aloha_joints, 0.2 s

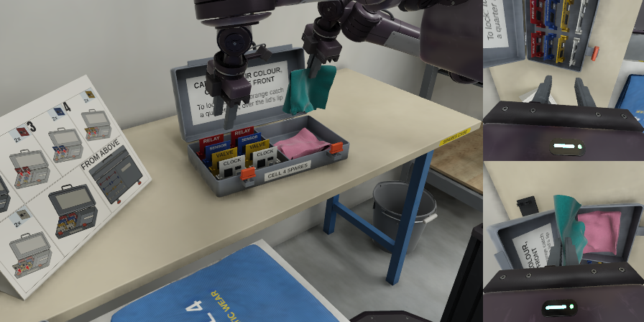R joints 27 0 -51 96 22 -102 122, 504 46 208, 34 -3 -94, -94 6 -34, 6. L joints 37 92 -51 123 -63 -14 28, 395 382 202, 26 0 -97, -97 0 -26, 41. Torso joints 883. Base. Camera -382 799 638, 73 -43 -53, -51 -86 0
[0.638, 1.603, -0.897, 2.146, -1.105, -0.253, 0.495, 0.37, 0.464, 0.002, -0.882, 1.672, 0.382, -1.775, 2.136, 0.05, 0.883, 0.000, 0.000, 0.000]

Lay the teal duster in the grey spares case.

[0.640, 1.599, -0.895, 2.150, -1.113, -0.257, 0.501, 0.37, 0.461, 0.005, -0.878, 1.677, 0.382, -1.774, 2.134, 0.06, 0.883, -0.006, 0.032, 0.000]
